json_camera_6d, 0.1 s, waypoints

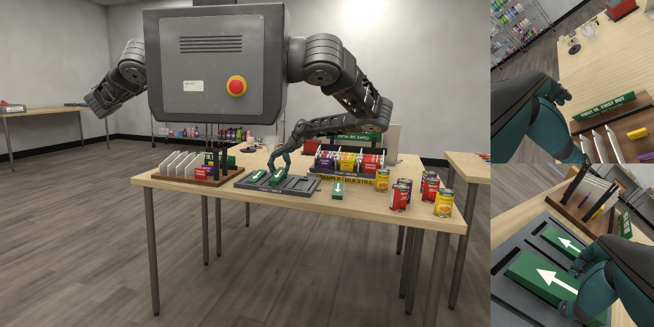R 150 40 1424, 1 96 27, -93 -9 35, 35, tips 15 23 124, 21 72 125, 4 72 125, -12 72 122. L -231 -259 1460, 0 97 24, -21 23 -95, 96, tips 15 12 123, 21 -106 124, 4 -106 125, -13 -107 122. Base. Camera 431, 0 -97 -24
{"right": {"position": [0.150, 0.040, 1.424], "rotation": [-0.359, 0.260, -0.896, -0.933, -0.089, 0.348], "gripper": 0.035, "thumb": [0.015, 0.023, 0.124], "index": [0.021, 0.072, 0.125], "middle": [0.004, 0.072, 0.125], "ring": [-0.012, 0.072, 0.122]}, "left": {"position": [-0.231, -0.259, 1.460], "rotation": [0.977, 0.055, -0.205, -0.212, 0.232, -0.949], "gripper": 0.096, "thumb": [0.015, 0.012, 0.123], "index": [0.021, -0.106, 0.124], "middle": [0.004, -0.106, 0.125], "ring": [-0.013, -0.107, 0.122]}, "base": [0.000, 0.000, 0.000]}

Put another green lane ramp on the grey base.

{"right": {"position": [0.150, 0.045, 1.425], "rotation": [-0.352, 0.254, -0.901, -0.936, -0.095, 0.339], "gripper": 0.019, "thumb": [0.015, 0.046, 0.117], "index": [0.021, 0.058, 0.122], "middle": [0.004, 0.066, 0.123], "ring": [-0.012, 0.069, 0.120]}, "left": {"position": [-0.231, -0.259, 1.460], "rotation": [0.977, 0.055, -0.205, -0.212, 0.232, -0.949], "gripper": 0.096, "thumb": [0.015, 0.012, 0.123], "index": [0.021, -0.106, 0.124], "middle": [0.004, -0.106, 0.125], "ring": [-0.013, -0.107, 0.122]}, "base": [0.000, 0.000, 0.000]}
